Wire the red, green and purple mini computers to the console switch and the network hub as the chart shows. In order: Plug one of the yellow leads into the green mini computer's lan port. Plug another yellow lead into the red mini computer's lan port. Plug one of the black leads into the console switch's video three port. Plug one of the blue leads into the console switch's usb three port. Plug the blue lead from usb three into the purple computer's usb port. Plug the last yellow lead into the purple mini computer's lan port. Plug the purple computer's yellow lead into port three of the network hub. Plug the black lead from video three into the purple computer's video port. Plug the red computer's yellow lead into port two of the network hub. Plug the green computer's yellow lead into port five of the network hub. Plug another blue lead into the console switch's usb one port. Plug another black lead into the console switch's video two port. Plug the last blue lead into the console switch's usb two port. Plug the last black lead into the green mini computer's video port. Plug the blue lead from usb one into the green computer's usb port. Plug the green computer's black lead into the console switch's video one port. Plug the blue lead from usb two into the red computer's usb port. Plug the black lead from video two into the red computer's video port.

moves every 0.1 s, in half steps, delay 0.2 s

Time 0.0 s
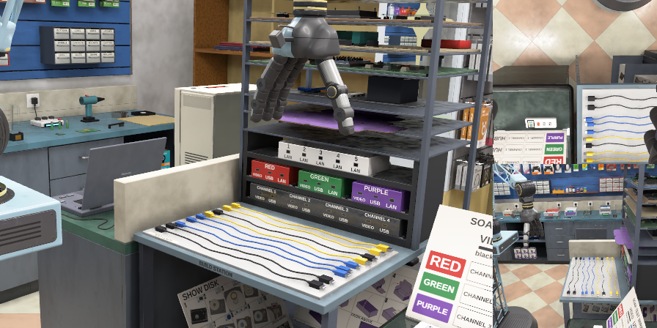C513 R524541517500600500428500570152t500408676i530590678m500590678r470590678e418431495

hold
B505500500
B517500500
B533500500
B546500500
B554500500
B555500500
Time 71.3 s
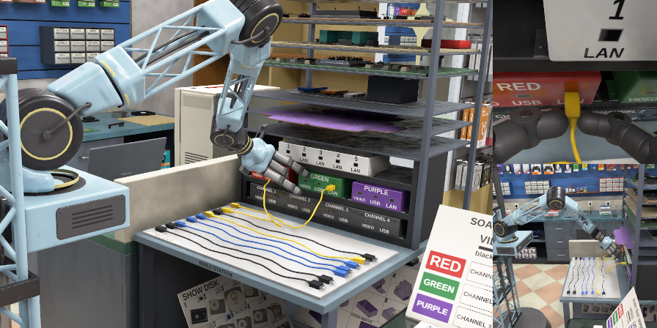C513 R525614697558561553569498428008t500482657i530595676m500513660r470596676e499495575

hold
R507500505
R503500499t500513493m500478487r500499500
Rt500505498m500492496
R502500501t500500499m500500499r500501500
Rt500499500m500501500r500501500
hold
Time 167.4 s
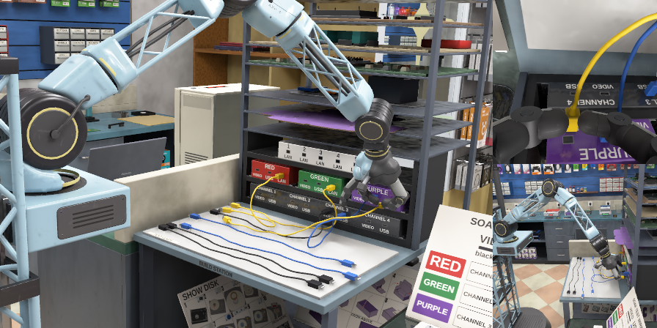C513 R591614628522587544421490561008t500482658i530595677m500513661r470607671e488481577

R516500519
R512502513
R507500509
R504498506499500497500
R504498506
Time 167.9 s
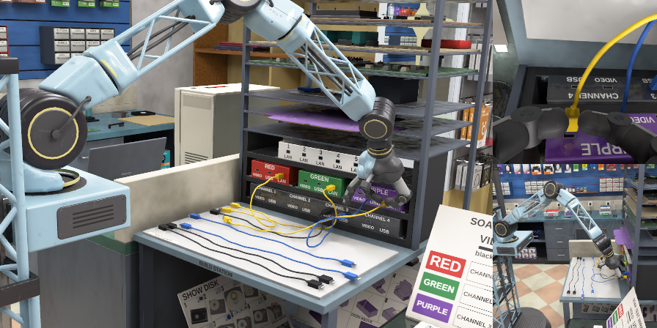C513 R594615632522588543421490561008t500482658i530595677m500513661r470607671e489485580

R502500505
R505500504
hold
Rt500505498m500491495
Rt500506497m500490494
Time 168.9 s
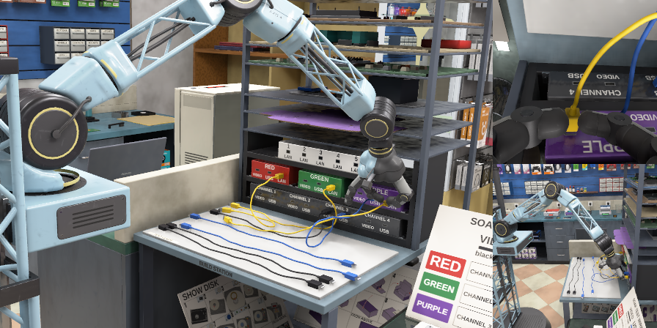C513 R595614633523588542421492561008t500482658i530595677m500513660r470607671e489485580

R509498510509494493500t500517489e520496469
R509498510512494492500i500499500
R510498512512494492500
R511500515511494494500
R513502518508496495500
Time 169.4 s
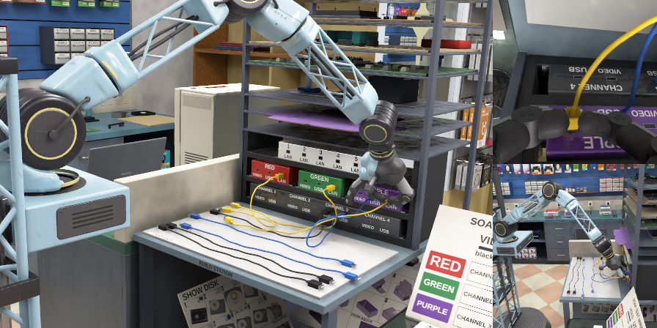C513 R597614634526583549419491557007t500483658i530595676m500513660r470604673e493484573

R511502517
R513502518503498499500
R514502520
hold
hold
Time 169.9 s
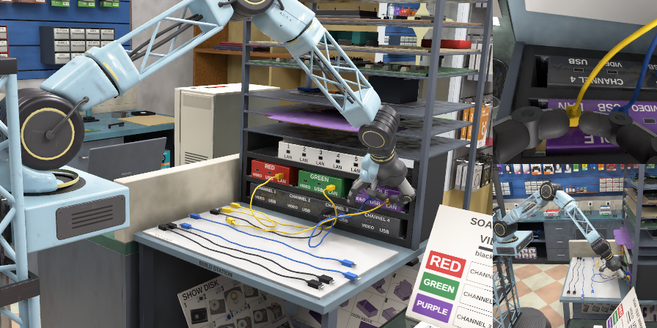C513 R597614635527580554417491555008t500483658i530595676m500514660r470604673e495484570

hold
R510502514
R504502506
R500502500500500500500t500513493m500478487r500503498
R499502497t500504498m500492496r500501499
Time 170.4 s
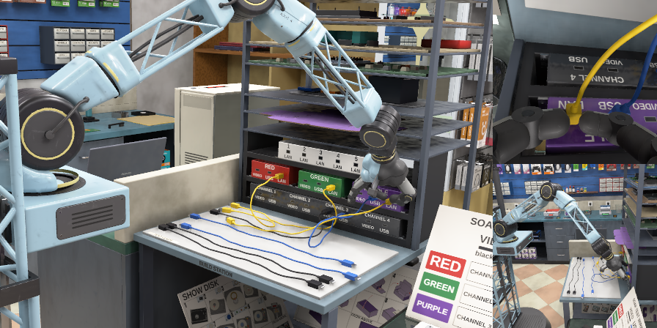C513 R598613635527580554417491555008t500483658i530595676m500514660r470604673e495484570

Rt500499500m500500499r500501500
Rm500501500
Rt500499500
Rt500498500m500502500
Rt500498500i500504498m500503500r500502499
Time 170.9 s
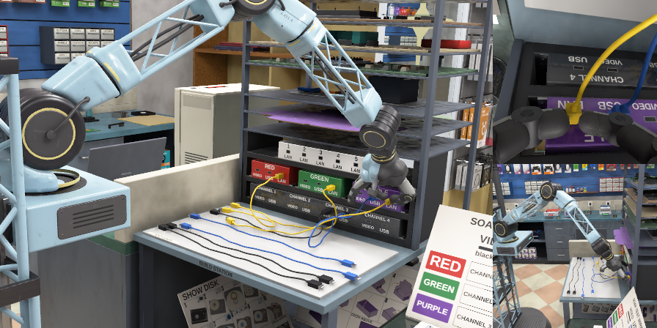C513 R598613635527580554417491555008t500483658i530595676m500514660r470603673e495484570

Rm500504500r500501500
R498498499m500503500r500501499
R496494494t500499500i500511494r500508495
R494490489t500498500i500518489r500512492
R489484483t500495500i500520488m500503499r500513491
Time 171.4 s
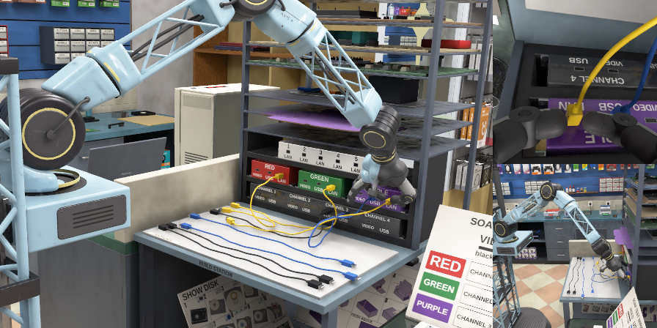C513 R598614635527580554417491555014t500481658i530598674m500518661r470605672e495484570

R486480480i500516489r500510492
R482476474i500510492m500503500r500508493
R483476472r500507494
R489484479i500505496
Ri500505496
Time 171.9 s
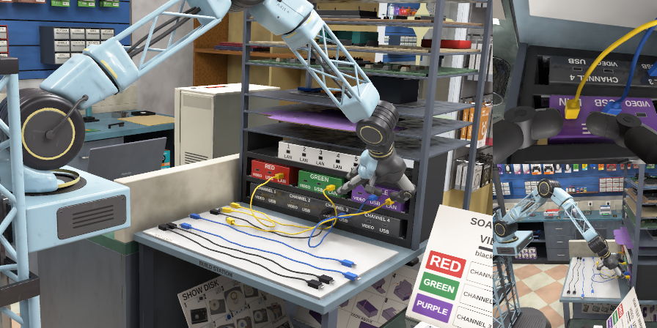C513 R595609630527580554417491555021t500477657i530620661m500521660r470620661e493479567

R500500500
Ri500504496
Ri500502498
hold
R492494493
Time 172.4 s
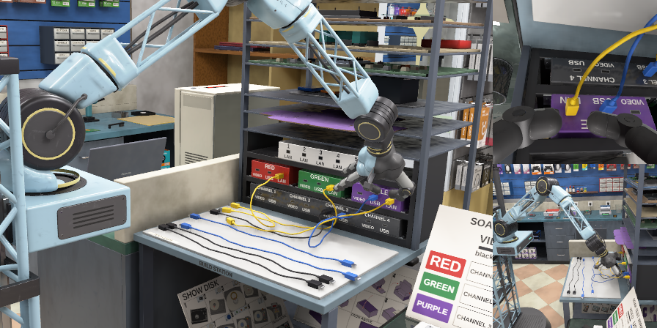C513 R593607628527580554417491555022t500476657i530624658m500521660r470625657e491476566

R478480479500498500500
R458470471500490500500e482460468
R438470472499480502500
R425478484501470503500
R417488498501466503500
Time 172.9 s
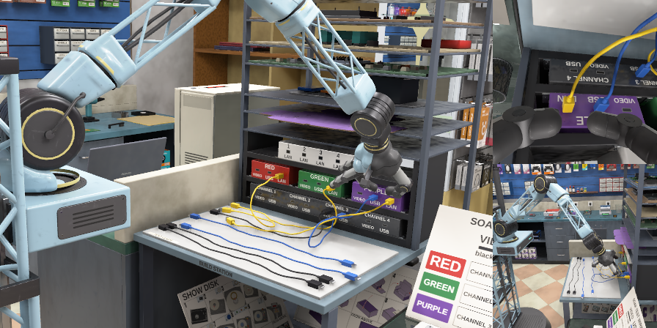C513 R587603624525580555414491551023t500476657i530625657m500521660r470625657e488469560

R413498510500464504500
R413504520500464504500
R412510529500464504500
R413514531500464504500
R414516534499462502500
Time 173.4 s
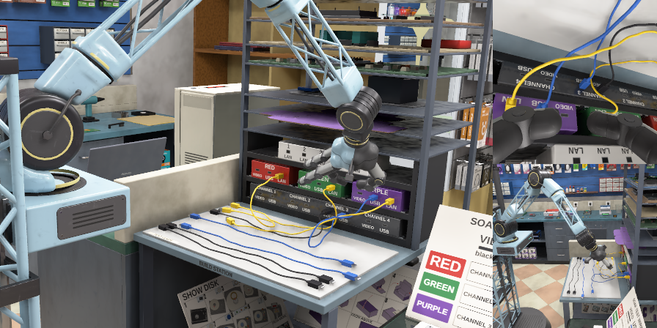C513 R565601625506580560403490524023t500476657i530625657m500521660r470625657e484464557

R415520538501462503500e501506513
R416524541500464504500e505512515
R418526541500464504500
R416530545501464503500
R418532548499464502500
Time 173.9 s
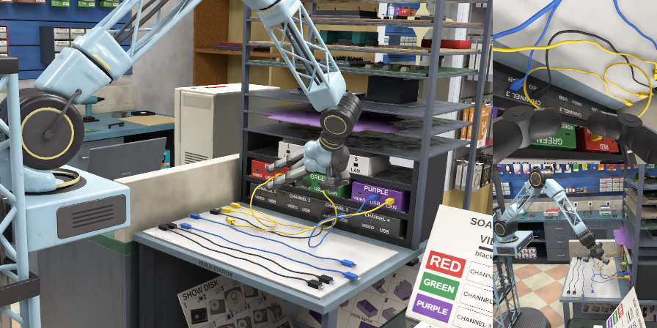C513 R543606634486580559401488492023t500476657i530625657m500521660r470625657e484465561

R418534548499464502500
R419536548501464503500
R419540548500466504500
R421542551500466504500
R422544552499466502500e502540546
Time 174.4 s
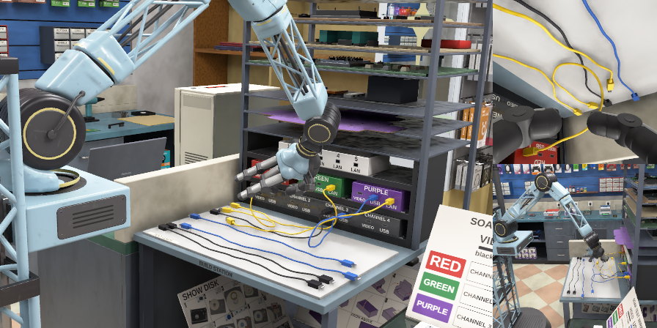C513 R523614645468579552408487463023t500476657i530625657m500521660r470625657e484470569

R428546549499468502500
R436546544502472501500
R445546537502476501500
R456540530500484500500
R468536522499492502500
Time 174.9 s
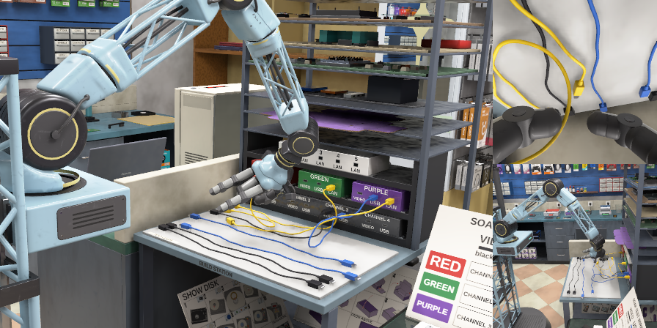C513 R502627659452578540424486436023t500476657i530625657m500521660r470625657e484483583

R477528515500496500500
hold
R497502501500500500500
hold
hold
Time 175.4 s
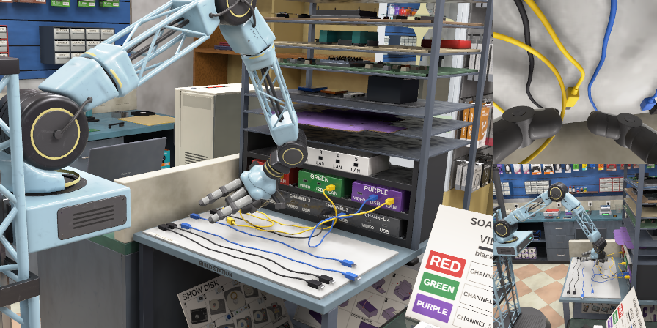C513 R495634663449578536429485431023t500476657i530625657m500521660r470625657e484487588

R510496485
R518490469
R518490460
R505496464
R488506474
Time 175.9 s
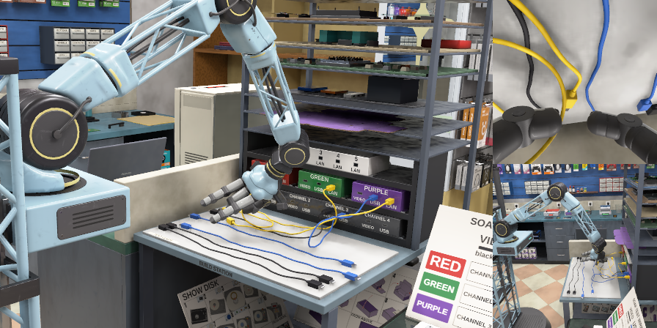C513 R498633659449578536428485432023t500476657i530625657m500521660r470625657e485485585

R478512485498500499500
R477512498493498491500t500501501
R480508507486496482500
R483506511483496476500e441474537
R486508514483498476500t500502500
